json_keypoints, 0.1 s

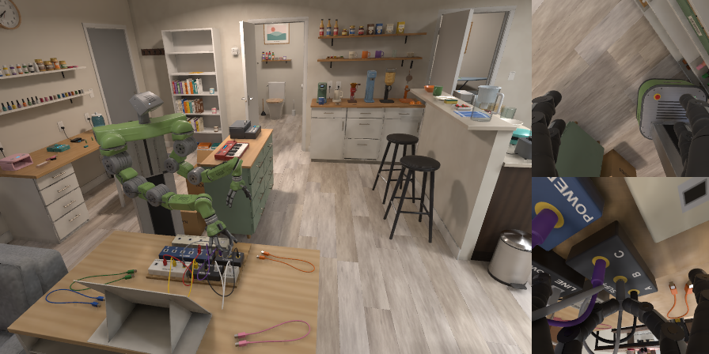R 733 80 857, 50 12 -86, -23 97 0, 126, tips 18 -84 143, 18 82 143, -18 9 145, -18 -9 144. L 362 386 853, 0 0 -100, 0 -100 0, 126, tips 18 74 147, 18 -74 147, -18 -74 147, -18 74 147. Base. Camera 1777 -419 1775, -73 53 -43, 60 80 -4
{"right": {"points": [673.8, 64.9, 960.0, 750.4, 8.5, 856.7, 716.3, 150.6, 857.1], "thumb": [18.2, -83.7, 142.6], "index": [18.4, 82.5, 142.9], "middle": [-18.4, 9.1, 144.6], "ring": [-18.4, -8.9, 144.0]}, "left": {"points": [361.9, 385.8, 973.4, 361.8, 312.6, 853.5, 361.9, 458.7, 853.4], "thumb": [18.4, 74.0, 146.6], "index": [18.4, -74.1, 146.5], "middle": [-18.4, -74.1, 146.5], "ring": [-18.4, 74.1, 146.5]}, "base": [0.0, 0.0, 0.000]}

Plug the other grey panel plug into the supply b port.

{"right": {"points": [673.8, 64.6, 951.6, 749.3, 7.7, 847.7, 715.2, 149.7, 847.8], "thumb": [18.2, -83.0, 142.6], "index": [18.4, 82.5, 142.8], "middle": [-18.4, -4.4, 138.6], "ring": [-18.4, 5.2, 137.6]}, "left": {"points": [362.8, 385.7, 973.0, 362.7, 312.6, 853.0, 362.8, 458.7, 853.1]}}
